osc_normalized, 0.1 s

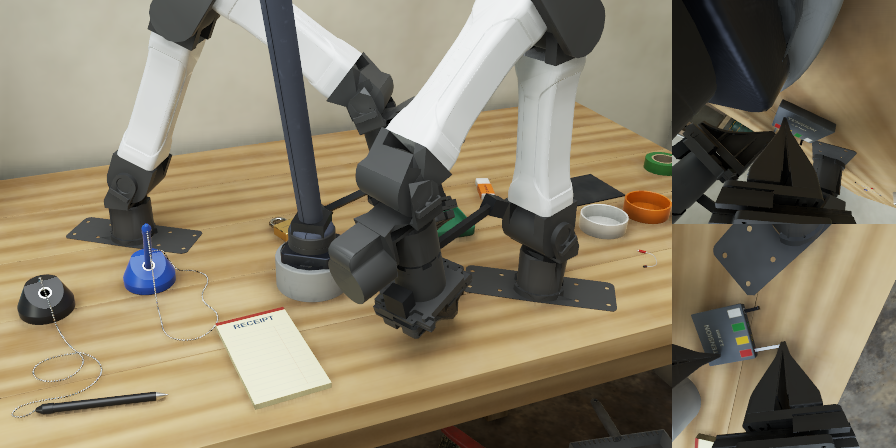R -48 -195 20, 26 -15 -95, -48 -88 1, 0. L 1 -120 25, -42 -39 -82, 88 -40 -26, 0. Camera -837 -247 572, 85 22 -48, 25 -97 0

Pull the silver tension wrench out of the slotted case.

[-0.029, -0.055, 0.000, -0.008, 0.006, -0.002, 1.00, 0.000, 0.000, 0.000, 0.000, 0.000, 0.000, 1.00]
